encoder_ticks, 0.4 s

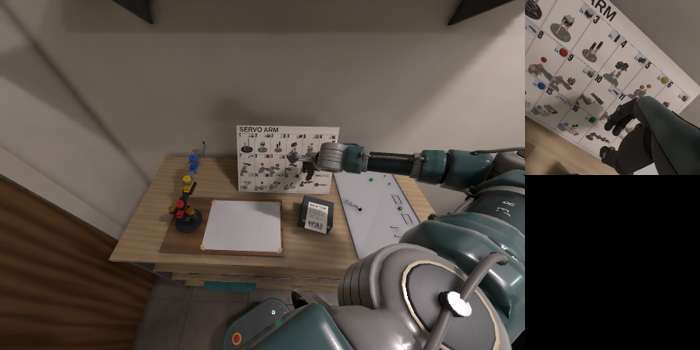R joints 92 94 -115 122 38 -58 80, 425 -414 155, 1 0 -100, 85 -52 0, 24, tips 15 28 124, 24 66 125, 6 66 125, -10 40 67, -21 39 60. Torso joints 768. Base. Head -29 50. Camera 119 -43 685, 56 -31 -77, -49 -87 0
3091,3114,745,3438,2481,1389,2955,24,15,28,124,24,66,125,6,66,125,-10,40,67,-21,39,60,768,0,0,2048,1717,2616

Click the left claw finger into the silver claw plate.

3092,3205,688,3417,2427,1366,3074,23,15,28,124,24,66,126,6,66,125,-10,40,66,-21,39,60,768,0,0,2048,1718,2616
